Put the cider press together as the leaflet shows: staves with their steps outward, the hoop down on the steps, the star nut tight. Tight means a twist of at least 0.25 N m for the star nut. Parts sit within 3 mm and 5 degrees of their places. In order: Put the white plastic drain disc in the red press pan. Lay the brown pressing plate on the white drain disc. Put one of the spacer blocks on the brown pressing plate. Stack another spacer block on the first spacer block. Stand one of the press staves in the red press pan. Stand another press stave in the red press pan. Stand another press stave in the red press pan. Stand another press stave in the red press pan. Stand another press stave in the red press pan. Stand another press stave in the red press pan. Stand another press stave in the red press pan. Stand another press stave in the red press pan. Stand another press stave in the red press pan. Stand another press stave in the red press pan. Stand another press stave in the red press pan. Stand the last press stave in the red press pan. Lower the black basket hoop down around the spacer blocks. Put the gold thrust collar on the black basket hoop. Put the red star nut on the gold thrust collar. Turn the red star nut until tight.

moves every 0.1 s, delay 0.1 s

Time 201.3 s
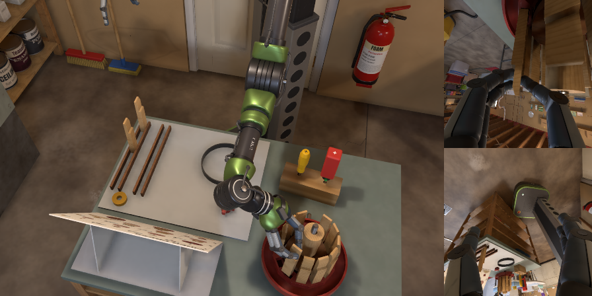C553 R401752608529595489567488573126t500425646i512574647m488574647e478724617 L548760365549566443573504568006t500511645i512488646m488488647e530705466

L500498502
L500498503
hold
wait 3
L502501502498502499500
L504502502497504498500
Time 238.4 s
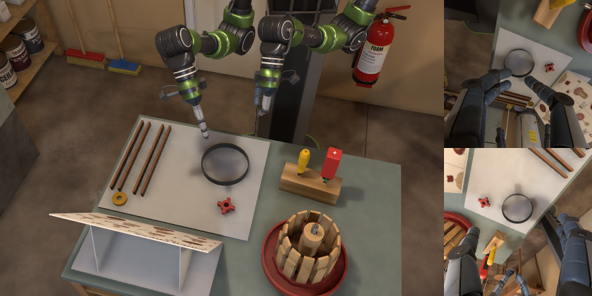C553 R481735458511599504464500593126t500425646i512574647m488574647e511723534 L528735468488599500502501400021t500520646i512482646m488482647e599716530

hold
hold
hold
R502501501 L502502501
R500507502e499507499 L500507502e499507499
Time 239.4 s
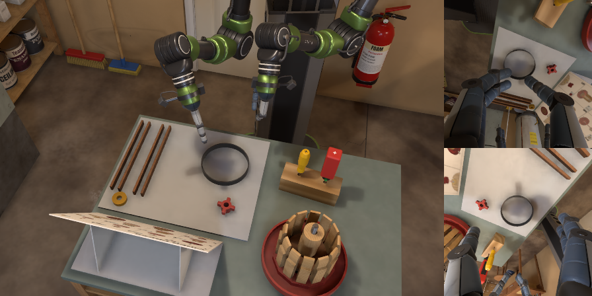C553 R481745458512599504464500593126t500425646i512574647m488574647e511731535 L528745468488599500502501400021t500520646i512482646m488482647e599725530

R502527501e500526500 L502527501e500526500
R501526501e500526500 L501526501e500526500
R501524501e499526499 L501524501e499525499
R501525501e499526499 L500525501e499526499
R501524501e499526499 L501524501e499526499
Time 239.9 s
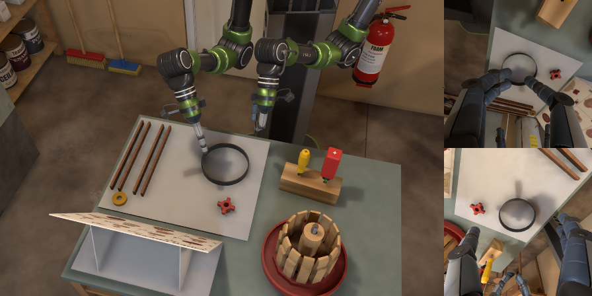C553 R481755458512599504464500593126t500425646i512574647m488574647e511743535 L528756468488599500502501400021t500520646i512482646m488482647e600736530

R501525501e499526499 L501525501e499526499
R501524502e499526499 L501525501e499526499
R501525502e500526499 L501525501e499526499
R501523502e499526498 L501523501e499526499
R501518501e498524497 L501517502e498524498
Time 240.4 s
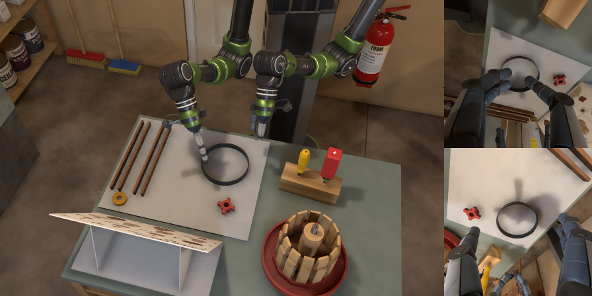C553 R481766458512599504464500593126t500425646i512574647m488574647e511754535 L528767468488599500502501400021t500520646i512482646m488482647e599747530

L501510501
hold
hold
hold
R500507502t500503500i500497500m500497500 L501505502t500503500i500497500m500496500
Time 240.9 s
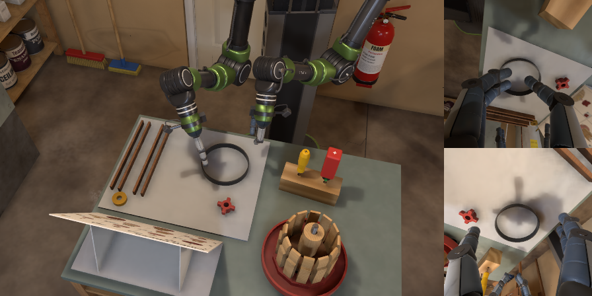C553 R481770458512599504464500593126t500425646i512574647m488574647e511758534 L528770467488599500502501400021t500520646i512482646m488482647e599751530

R499516502499501500500t500512500i500489500m500489500 L502511502t500512500i500488500m500488500
R494531504499502500500i500488500m500488500 L503527503499501501500t500511500i500489500
R491544506498502500500t500511499i500489499m500489499 L504543505498502501500
R491552506499502501500t500510499i500490499m500490499 L504554505
R494553505501501501500t500511500i500489500m500489500 L504556505500501500500
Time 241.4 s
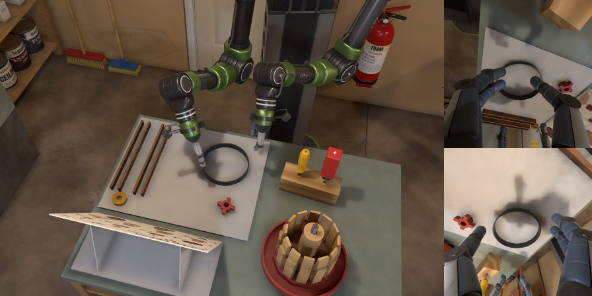C553 R479781459512599503466501594104t500439646i512560647m488560647e514759540 L529780468487599500500500400043t500530646i512471646m488471647e604753533

R498545502t500512500i500488500m500488500 L503548503
R500534501t500513500i500487500m500487500 L502537502
R501520501t500512500i500488500m500488500 L501522501500500500500
Rt500512500i500488500m500488500
Rt500512500i500488500m500488500
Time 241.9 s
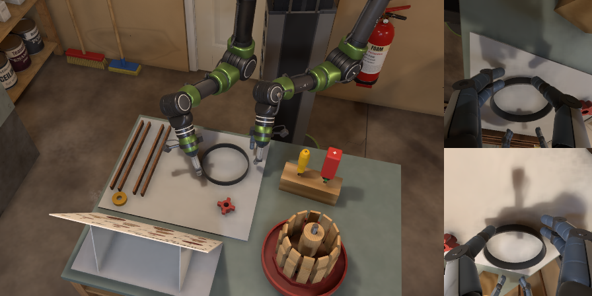C553 R478797460511599504466500594068t500457645i512542647m488542647e516759542 L529797469488599500500500400044t500531646i512470646m488470647e607755535

Rt500503500i500498500m500498500
Rt500513498i500490499m500490499
Rt500505500i500495500m500495500
Rt500512498i500490499m500490499
Rt500499501i500499501m500499501
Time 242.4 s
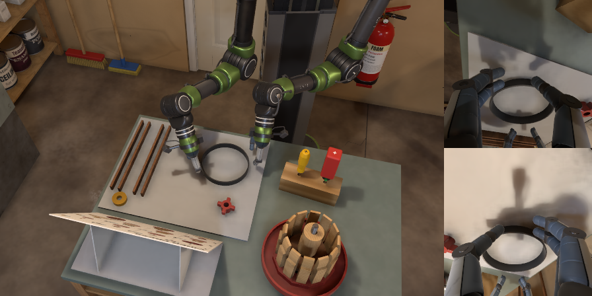C553 R478797460511599504466500594041t500471645i512530646m488530646e516759542 L529797469488599500500500400044t500531646i512470646m488470647e607755535

R502503501 L500503501
R503508501 L498508500
R505512501i500501500m500501500 L496512500
R506513501501499499500 L494513499
R506510500 L494510499
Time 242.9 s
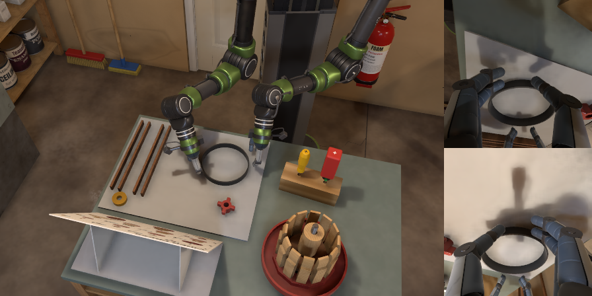C553 R478800460511599504466500594043t500469646i512530647m488530647e517759543 L528800469488599500500500400044t500531646i512470646m488470647e606754535

R506506500 L495507499500500500500
R507503501 L495503499
R508501502 L495501500
R507499502 L495500500
R506499502 L495499500
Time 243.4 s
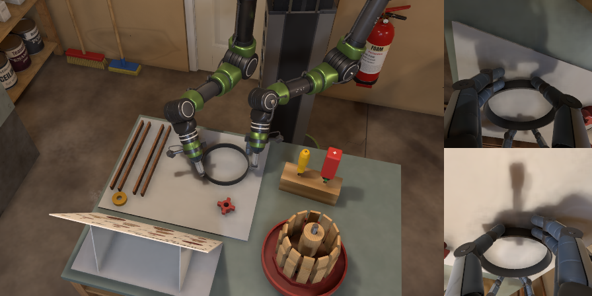C553 R481803460512599505465499594043t500469646i512530647m488530647e517759544 L526803468488599500500500400044t500531646i512470646m488470647e604754534

R505499502
R505499502 Lm500501500
Lt500501500
hold
Lm500502500
Rt500499500m500499500
R505496502 L497495501t500502500
R505484501m500498500 L497483500
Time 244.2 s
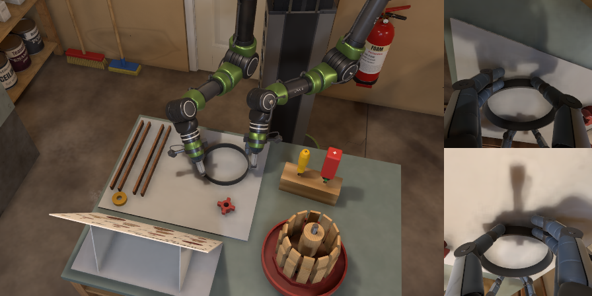C553 R481802460511599505466499594043t500470646i512530647m488531647e518759544 L525803468489599500500500400044t500530645i512470646m488469647e603753534

R505469498m500498499 L497468497m500503500
R507454493t500498500 L499452492500499501500
R509446486500498499500 L501443486
R513444476 L505441478500498501500
R516446468500497499500m500497500 L508444470
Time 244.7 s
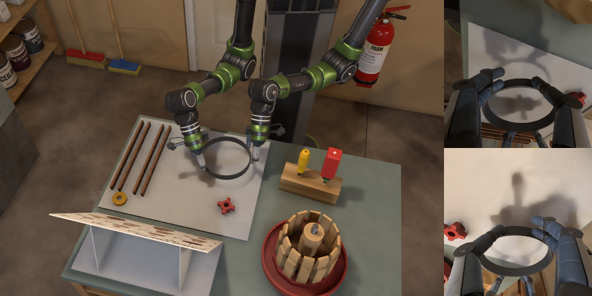C553 R483785455511599504465500594044t500469645i512530647m488531646e514758538 L527786464489599500501501400044t500531645i512470646m488469647e601752530

R520452460501497499500 L512450462500498501500
R523456455501497499500 L515455457499498501500m500503499
R527460453500497499500t500498500 L518458455499497501500
R530462452500497499500 L521461454
R533464453500497499500 L524462455500498501500
